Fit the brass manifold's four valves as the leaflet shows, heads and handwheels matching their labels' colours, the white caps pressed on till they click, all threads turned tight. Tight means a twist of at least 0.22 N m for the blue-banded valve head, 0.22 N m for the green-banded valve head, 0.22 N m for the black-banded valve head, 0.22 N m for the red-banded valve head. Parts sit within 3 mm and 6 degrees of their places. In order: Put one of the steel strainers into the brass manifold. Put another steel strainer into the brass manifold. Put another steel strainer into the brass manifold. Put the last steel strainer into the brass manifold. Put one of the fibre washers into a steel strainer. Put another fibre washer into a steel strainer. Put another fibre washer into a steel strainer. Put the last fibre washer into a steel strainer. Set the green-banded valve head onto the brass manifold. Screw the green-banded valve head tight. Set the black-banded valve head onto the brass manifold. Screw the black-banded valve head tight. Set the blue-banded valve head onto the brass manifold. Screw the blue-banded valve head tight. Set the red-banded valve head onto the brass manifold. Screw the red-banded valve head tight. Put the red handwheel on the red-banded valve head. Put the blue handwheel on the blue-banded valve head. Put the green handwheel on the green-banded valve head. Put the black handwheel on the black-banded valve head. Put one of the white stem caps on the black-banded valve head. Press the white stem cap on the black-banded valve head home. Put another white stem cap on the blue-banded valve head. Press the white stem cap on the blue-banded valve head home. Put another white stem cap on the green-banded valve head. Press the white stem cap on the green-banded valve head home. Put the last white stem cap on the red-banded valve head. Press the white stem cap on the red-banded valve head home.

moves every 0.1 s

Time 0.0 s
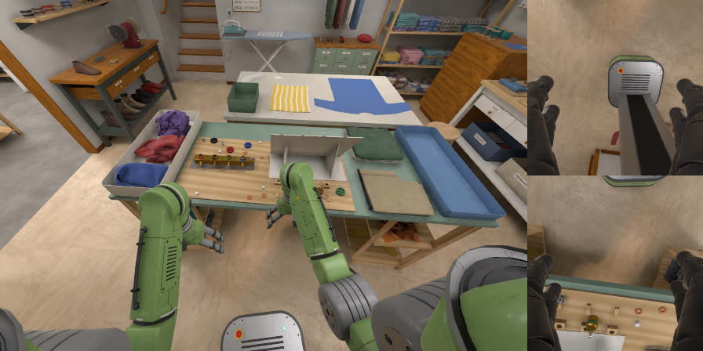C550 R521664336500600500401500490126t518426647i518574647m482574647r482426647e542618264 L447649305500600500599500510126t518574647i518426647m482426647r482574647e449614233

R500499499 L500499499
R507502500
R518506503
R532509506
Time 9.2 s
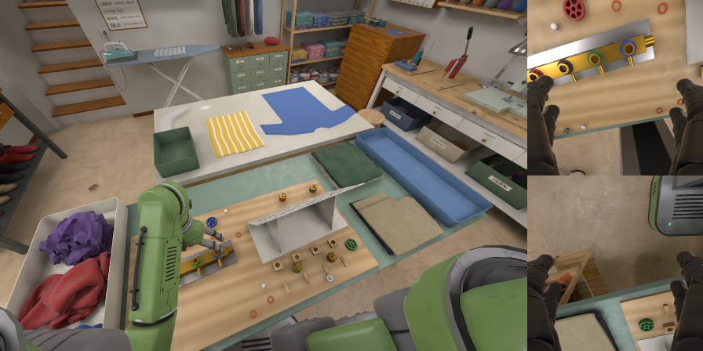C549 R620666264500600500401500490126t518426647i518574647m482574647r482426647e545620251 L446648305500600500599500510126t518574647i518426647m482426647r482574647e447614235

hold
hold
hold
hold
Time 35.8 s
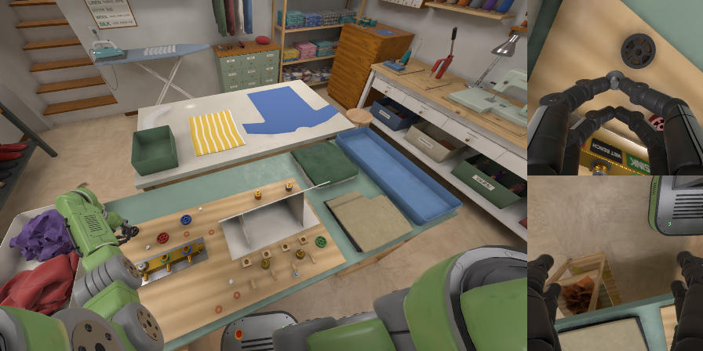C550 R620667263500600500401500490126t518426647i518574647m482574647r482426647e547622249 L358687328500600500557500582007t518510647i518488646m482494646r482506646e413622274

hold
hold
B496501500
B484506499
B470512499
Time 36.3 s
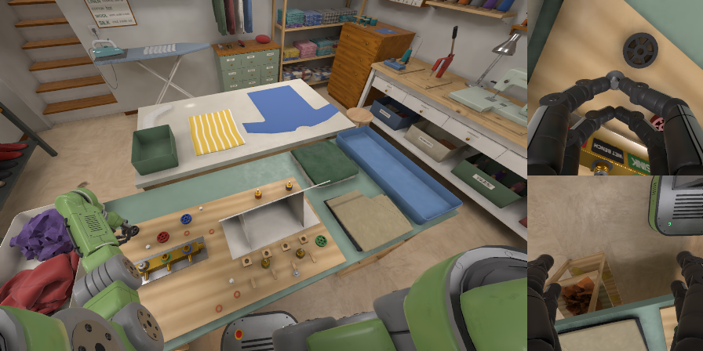C550 R620667262500600499401500489126t518426647i518574647m482574647r482426647e546622246 L358687327500600499557501582007t518510647i518488646m482494646r482506646e412622271

B462517499
B461517500
B468513500
L500502502 B483507500
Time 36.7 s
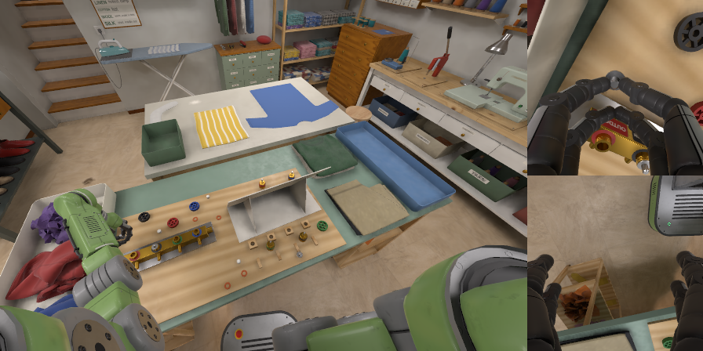C549 R621667264500600501401500490126t518426647i518574647m482574647r482426647e548622252 L359687329500600501557499582007t518510647i518488646m482494646r482506646e414622277

hold
hold
hold
hold
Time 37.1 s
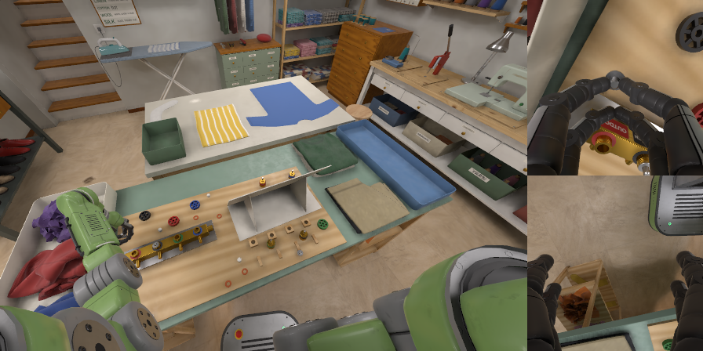C550 R620668262500600499401500489126t518426647i518574647m482574647r482426647e547622247 L358687328500600499558501582007t518510647i518488646m482494646r482506646e412622272

hold
hold
hold
hold
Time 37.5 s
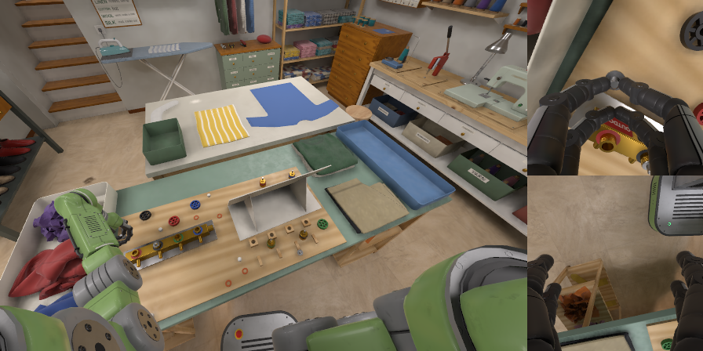C550 R621667263500600500401500490126t518426647i518574647m482574647r482426647e547622250 L358687329500600500557500582007t518510647i518488646m482494646r482506646e413622275

hold
L506494502
L513488500
L527484500
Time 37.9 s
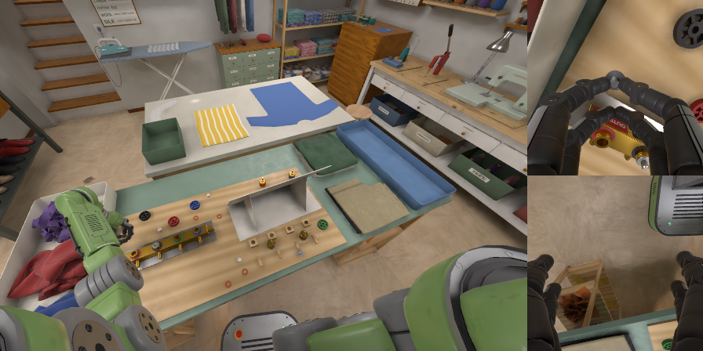C550 R620667263500600500401500490126t518426647i518574647m482574647r482426647e547622248 L360685328500600500557500582007t518510647i518488646m482494646r482506646e414622272

L541484500
L551487501
L555490503
L556492504
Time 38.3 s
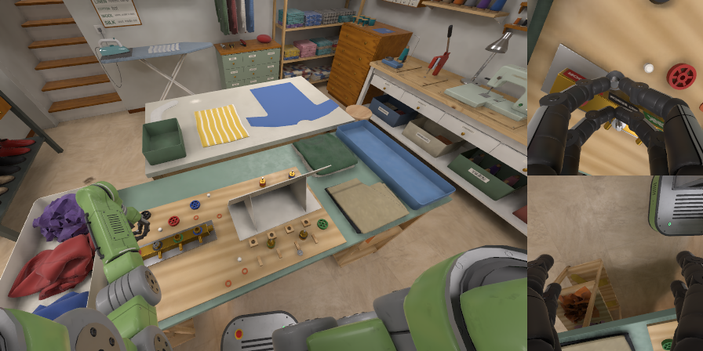C550 R620667263500600500401500490126t518426647i518574647m482574647r482426647e547622249 L380679330499600501557500582007t518510647i518488646m482494646r482506646e427626268

L557493504
L556494503
L556494503
L556495502
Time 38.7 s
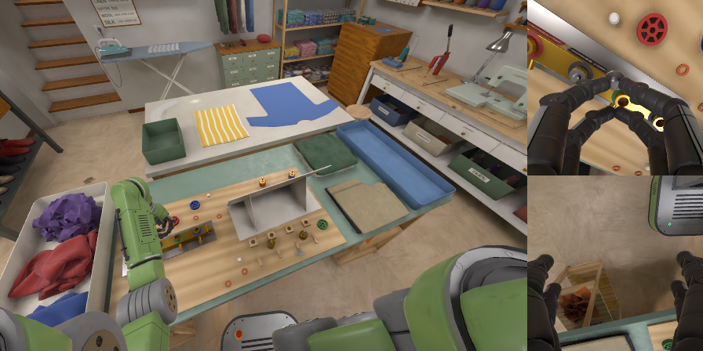C550 R620667263500600500401500490126t518426647i518574647m482574647r482426647e547622248 L405676331499600500558500582007t518510647i518488646m482494646r482506646e437628262

L556497502
L556499503
L553502503
L541507502
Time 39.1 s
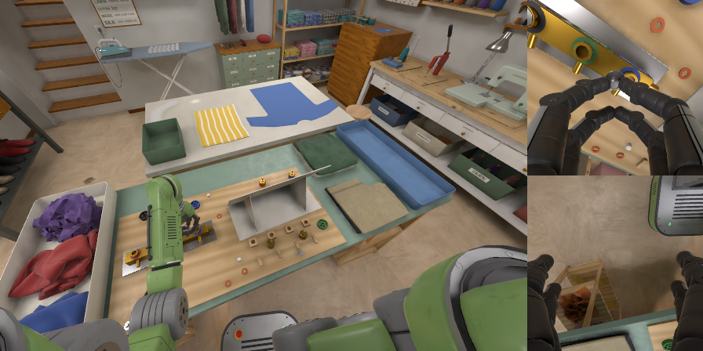C550 R620667263500600500401500490126t518426647i518574647m482574647r482426647e547622249 L429676333499600500558501582007t518510647i518488646m482494646r482506646e444629259

L526510501
L512507500
L504503499
hold
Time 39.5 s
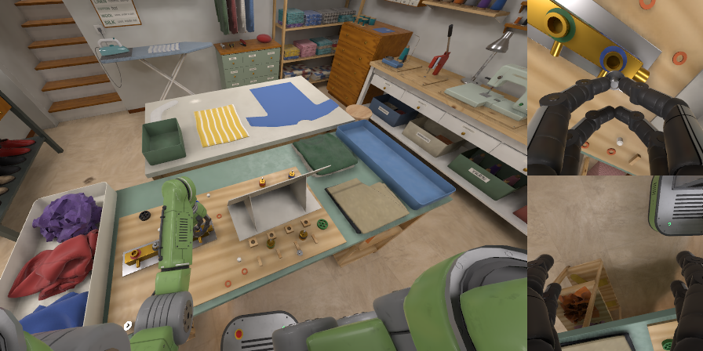C550 R620667263500600500401500490126t518426647i518574647m482574647r482426647e547622248 L436679333499600500557500582007t518510647i518488646m482494646r482506646e446631259

hold
L499499499
hold
L496501501
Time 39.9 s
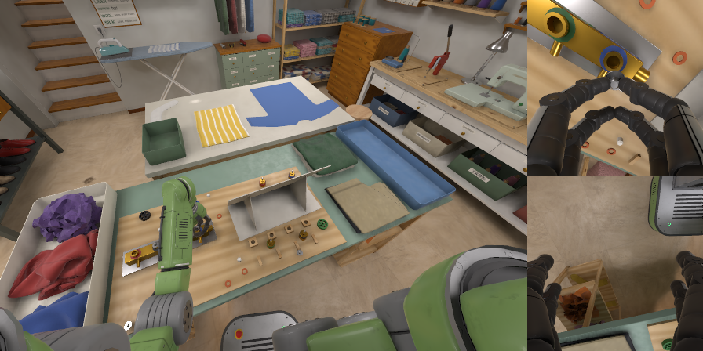C550 R620667263500600500401500490126t518426647i518574647m482574647r482426647e547622249 L436679333500600500557500582007t518510647i518488646m482494646r482506646e446631259

L491502503
L490504503
L494507502
L497509500
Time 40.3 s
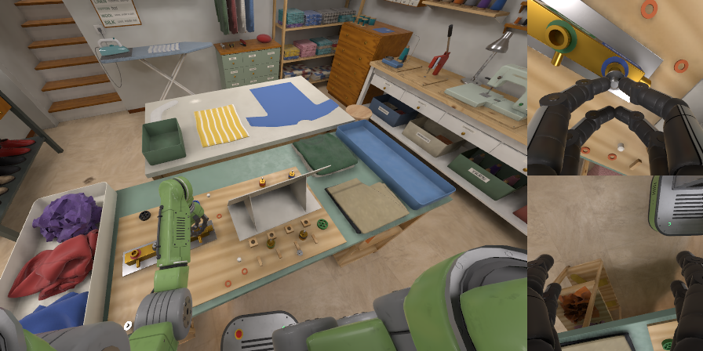C550 R620667263500600500401500490126t518426647i518574647m482574647r482426647e547622249 L433681335500600500557500582007t518510647i518488646m482494646r482506646e445631260

L499509499
L500508499
L500508499
L500506499
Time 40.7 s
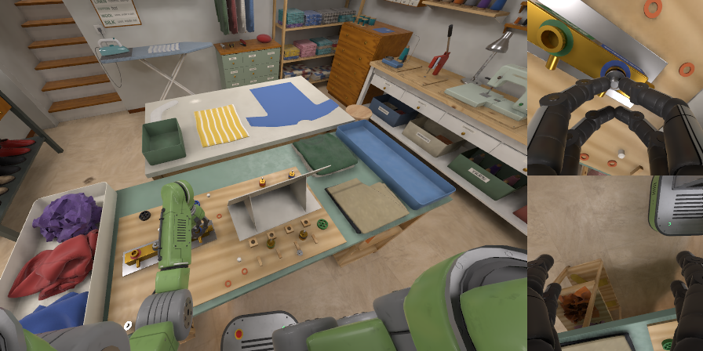C550 R620667263500600500401500490126t518426647i518574647m482574647r482426647e547622249 L432685335500600500557500582007t518510647i518488646m482494646r482506646e445633260

hold
hold
hold
Li500508498
L499500499
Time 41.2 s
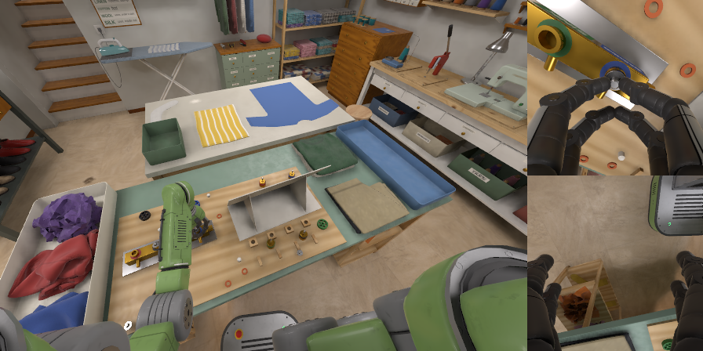C550 R620667263500600500401500490126t518426647i518574647m482574647r482426647e547622249 L432686335500600500557500582007t518510647i518488646m482494646r482506646e445633260

L498501499
L498501499
hold
hold
Lt500497499i500504499m500503499r500497499
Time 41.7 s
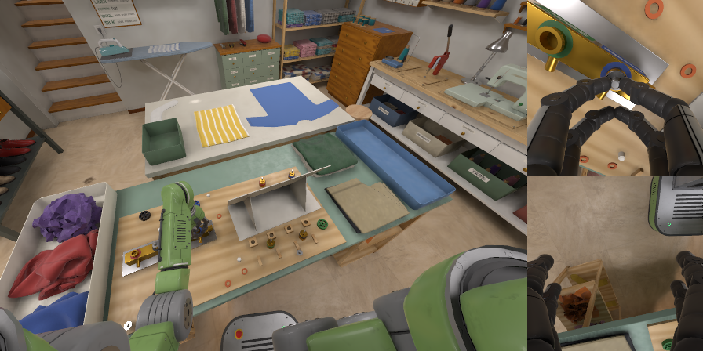C550 R620667263500600500401500490126t518426647i518574647m482574647r482426647e547622249 L432686335500600500557500582007t518511647i518488647m482494646r482506646e445633260

Lt500499500i500501500m500501500r500499500
Lt500501500i500499500m500499500r500501500
Lt500501500i500498500m500498500r500502500
Lt500502499i500497500m500498499r500502499
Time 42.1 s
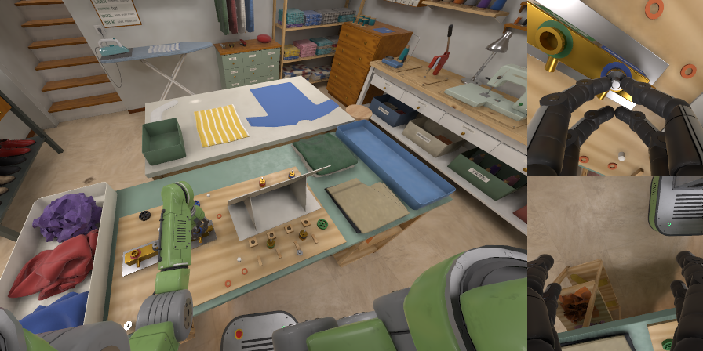C550 R620667263500600500401500490126t518426647i518574647m482574647r482426647e547622249 L432686335500600500557500582009t518513647i518488646m482492646r482508646e445633260

Lt500502500i500496501m500497500r500503500
Lt500508499i500490500m500490500r500510500
Lt500507500i500487501m500489501r500511501
Li500493500
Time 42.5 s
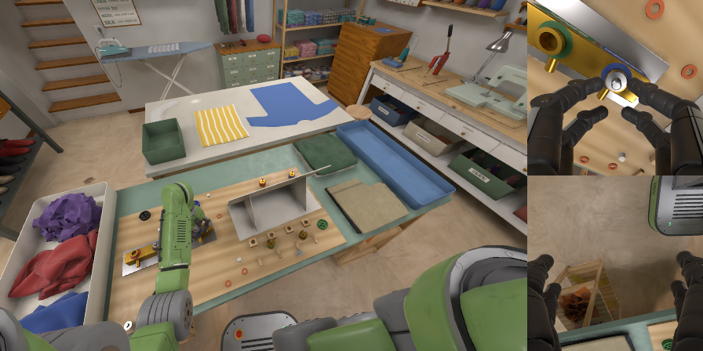C550 R620667263500600500401500490126t518426647i518574647m482574647r482426647e547622249 L432686335500600500557500582026t518520647i518478647m482483646r482517646e445633260

Lt500501500i500499500
Lm500498500r500502500
Li500502500
Lm500499500r500501500
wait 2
L498490498
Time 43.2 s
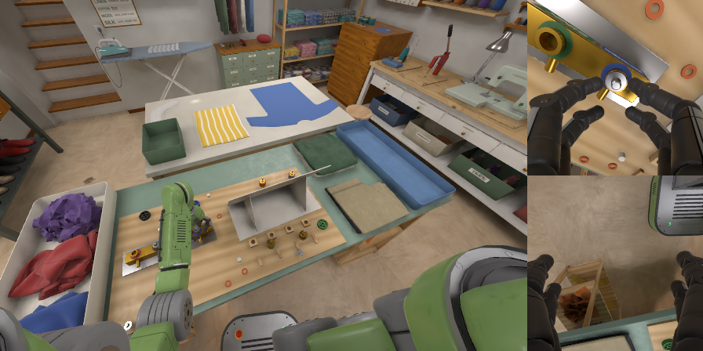C550 R620667263500600500401500490126t518426647i518574647m482574647r482426647e547622249 L432686335500600500557500582025t518521647i518479647m482480647r482520646e445633260

L494480497
L483473492500498500500
L472470486499496500500
L462476482499496500500
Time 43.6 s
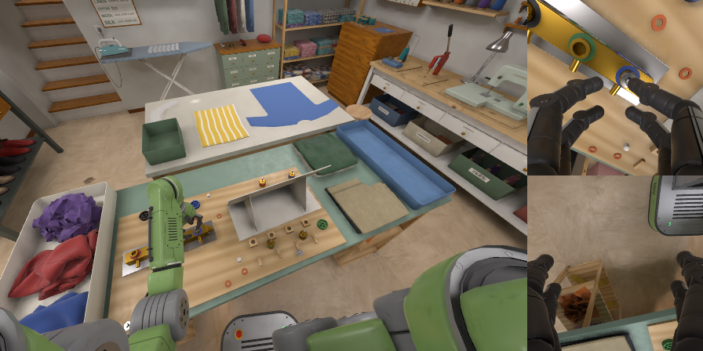C550 R620667263500600500401500490126t518426647i518574647m482574647r482426647e547622248 L425675332500600500555500583025t518521647i518479647m482480647r482520646e443629259

L456485479500496500500
L453492477500495500500
L453496476499495500500
L454499474499495501500
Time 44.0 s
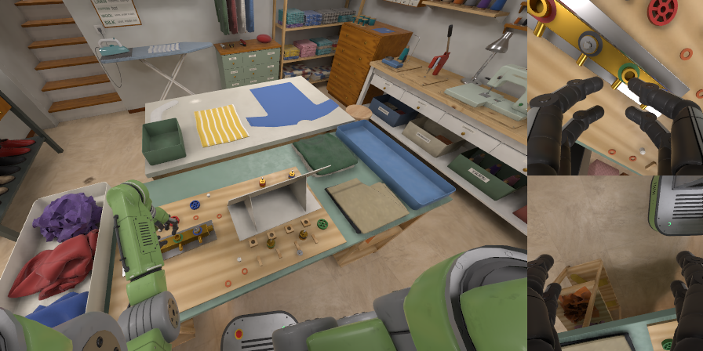C550 R620667263500600500401500490126t518426647i518574647m482574647r482426647e547622249 L405671323501600500549499587025t518521647i518479647m482480647r482520646e439627256

L455500472499495501500
L457499469500495501500
L458499467500496501500
L461500464499496501500
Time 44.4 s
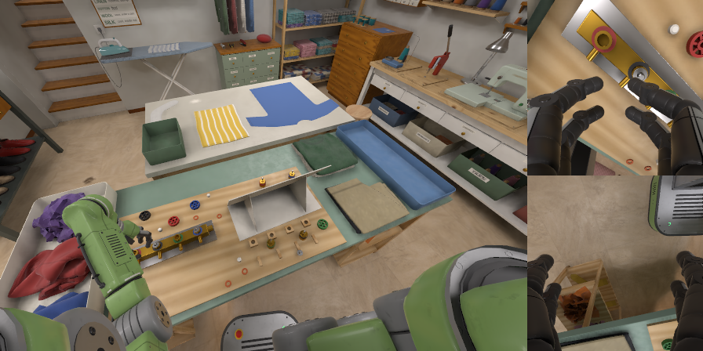C550 R620667263500600500401500490126t518426647i518574647m482574647r482426647e547622249 L387671310500600500543499590025t518521647i518479647m482480647r482520646e436626253

L464500462499495500500
L468500459499495500500
L472499456500495501500
L480499452500495501500
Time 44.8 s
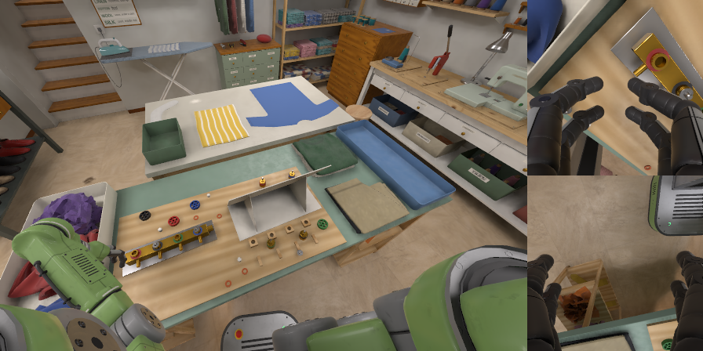C550 R620667263500600500401500490126t518426647i518574647m482574647r482426647e547622249 L372671292501600501536499593025t518521647i518479647m482480647r482520646e434625249

L490500449499496501500
L504501450499496501500
L516501452499495500500
L529505459499495500500
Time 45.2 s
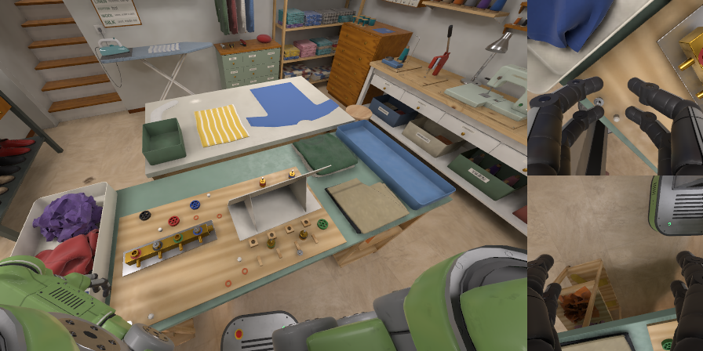C550 R620667263500600500401500490126t518426647i518574647m482574647r482426647e547622249 L373671271500600501530499596025t518521647i518479647m482480647r482520646e442625241

L536512468499495500500
L536524478499495500500
L530533487499496500500
L520532493499497499500
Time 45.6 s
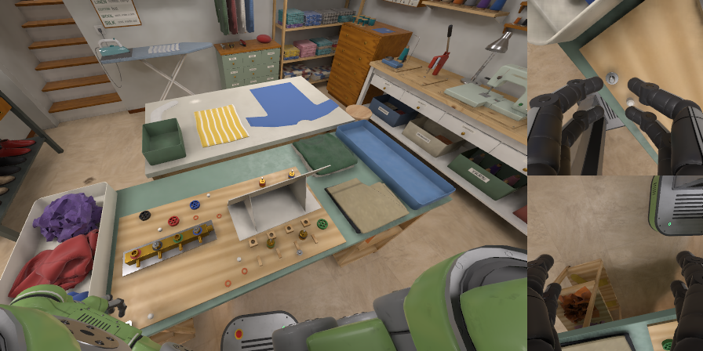C550 R620667263500600500401500490126t518426647i518574647m482574647r482426647e546622249 L387680260499600500523500597025t518521647i518479647m482480647r482520646e458629235

L510525498
L504514500
hold
L500500499
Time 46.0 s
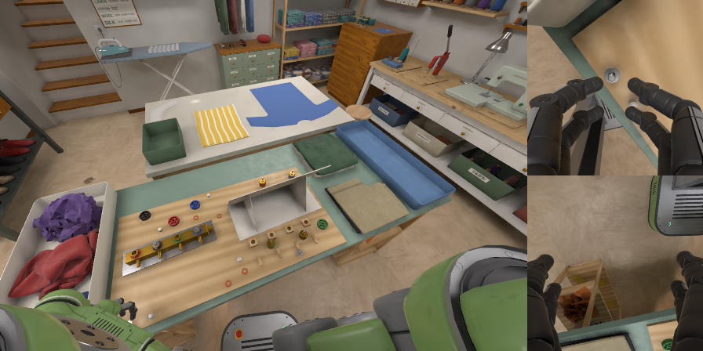C550 R620667263500600500401500490126t518426647i518574647m482574647r482426647e547622249 L390687260500600500521500598025t518521647i518479647m482480647r482520646e462630234

hold
L500501499
L503507498
L505514496
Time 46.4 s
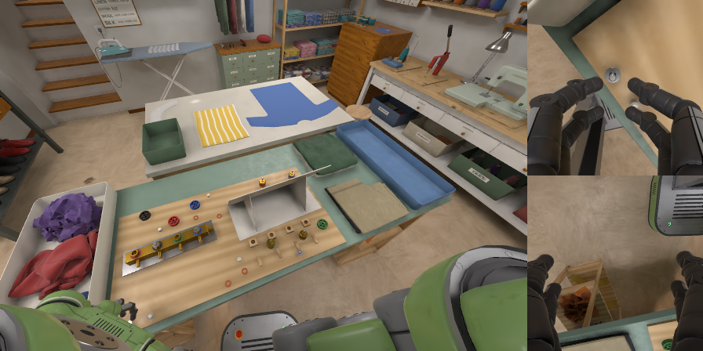C550 R620667263500600500401500490126t518426647i518574647m482574647r482426647e547622249 L390688259500600500522500598025t518521647i518479647m482480647r482520646e462631234

L504518496
L502519497
L501516499
L501512500
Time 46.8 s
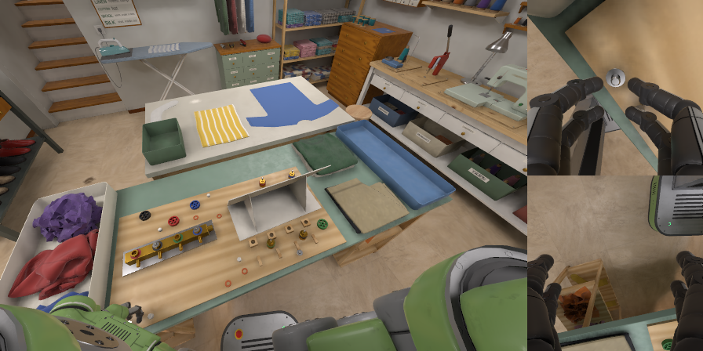C550 R620667263500600500401500490126t518426647i518574647m482574647r482426647e547622249 L392696258500600500521500598025t518521647i518479647m482480647r482520646e464633233

L500507500
hold
hold
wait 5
Lt500495500i500505500m500505500r500495500
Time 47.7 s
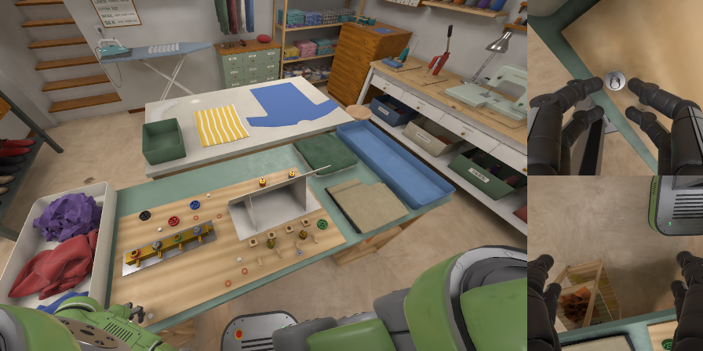C550 R620667263500600500401500490126t518426647i518574647m482574647r482426647e547622249 L392698258500600500522500598025t518521647i518479647m482480647r482520646e464633233

hold
Lt500495500i500505500m500505500r500495500
Lt500495500i500505500m500505500r500495500
Lt500495500i500505500m500505500r500495500
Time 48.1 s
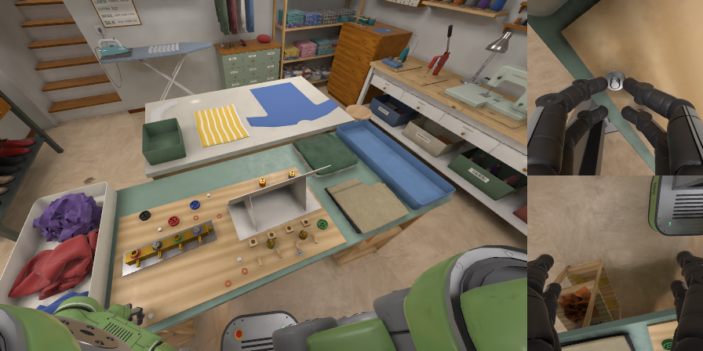C550 R620667263500600500401500490126t518426647i518574647m482574647r482426647e547622249 L392698258500600500522500598013t518514647i518485647m482485647r482515647e464633233

Lt500495500i500505500m500505500r500495500
Lt500495500i500505500m500505500r500495500
Lt500500499i500501500m500505500r500495500
Lm500505500r500495500
